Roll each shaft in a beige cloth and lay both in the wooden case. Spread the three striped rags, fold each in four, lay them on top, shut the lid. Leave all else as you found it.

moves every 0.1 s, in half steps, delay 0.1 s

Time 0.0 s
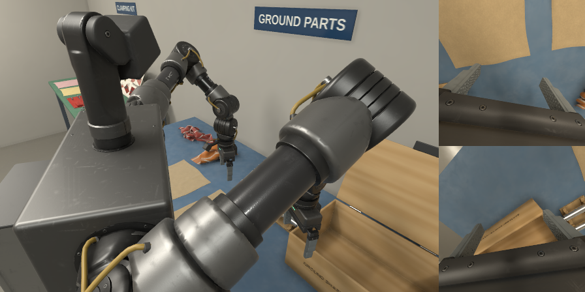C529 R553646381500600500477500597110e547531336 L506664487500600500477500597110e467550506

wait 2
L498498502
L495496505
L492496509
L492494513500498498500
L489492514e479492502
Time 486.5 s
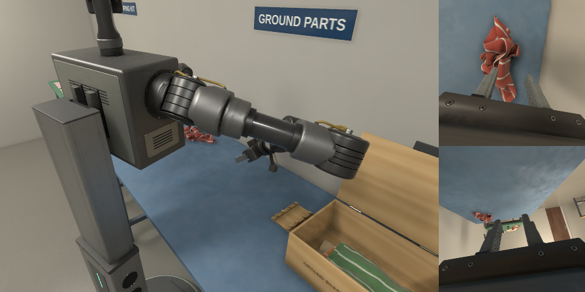C529 R520640478442565550434500424038e570578383 L458656634504592539585477548050e408569578

hold
L499500504
hold
hold
hold
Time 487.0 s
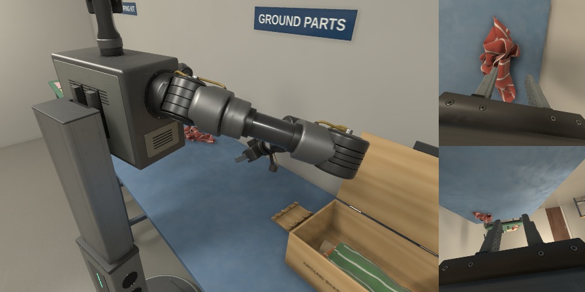C529 R520640478442565550434500424038e570578383 L458656635504592539585477548050e408570577

R500504500 L500504500
R500518500e500516500 L500516500e502512500
R500534500e500534500 L500534500e502530500
R500550500e500548500 L500550500e502546500
R500554502e500550502 L500554500e502552498
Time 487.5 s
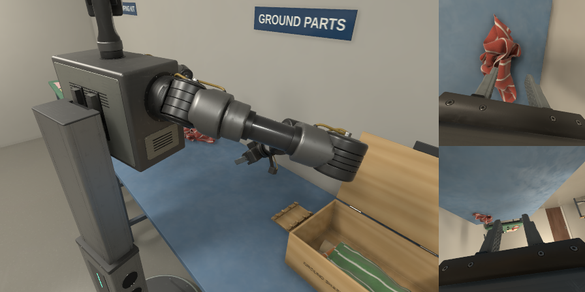C529 R520644478442565550434500424038e570581384 L458660635504592539585477548050e408572577

R500550500e500546502 L500550500e502548498
R500544500e500542500 L500542500e502542500
R500542498e500542500 L500540500e500542500
R500538500e500540500 L500536500e500540502
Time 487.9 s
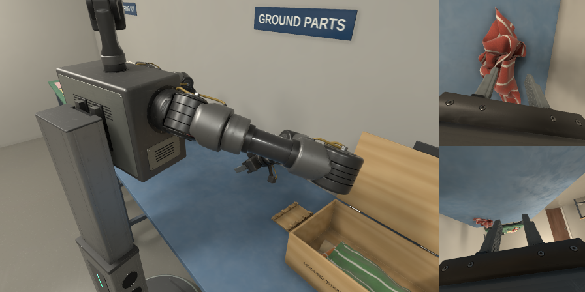C529 R520654478442565550435500424038e570590384 L458670635503592539585477548050e409582577

R500524500e500534498 L498526500e497532504
Re500518498
hold
hold
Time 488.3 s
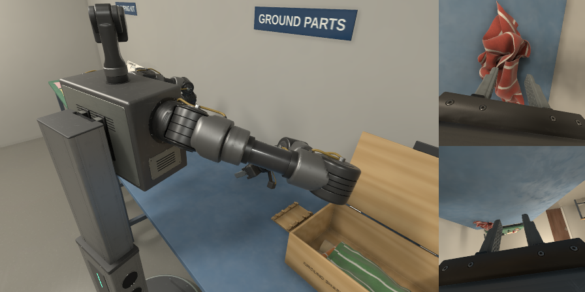C529 R520659478442565550434500424038e570597383 L458675635503592539585477548050e408588578

hold
hold
R500502500 L501510504
L501520506
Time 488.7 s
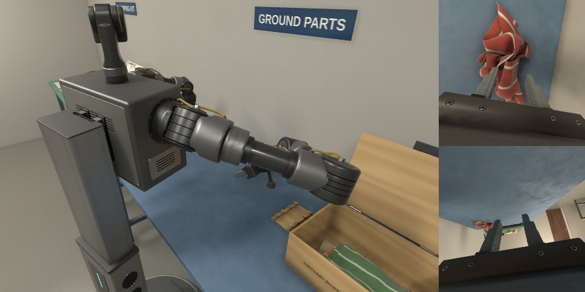C529 R520659478442565550434500424038e570597383 L458675635504592539585477548050e408588578

L499526508
L499524508
L501524508500498500500
L501524508
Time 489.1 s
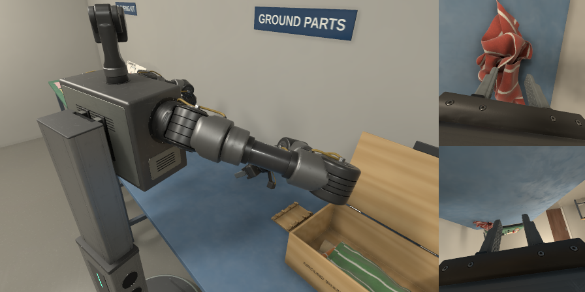C529 R520659478442565550434500424038e570597383 L458679636504592539585477548050e410591576

L501526508
L500524510
L500526510500500500500
L499524508
